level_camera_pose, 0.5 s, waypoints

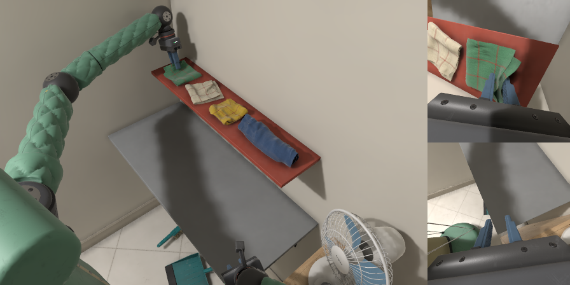R 68 990 425, -15 79 59, 90 -15 42, 29. L -164 814 1244, 23 93 -30, -57 38 72, 18. Base. Camera 1164, 0 72 69, 100 0 0
R517748356485579559590485542029 L459703561523593470443538572018 B500500500

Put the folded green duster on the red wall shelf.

L458703563520594473442534574018
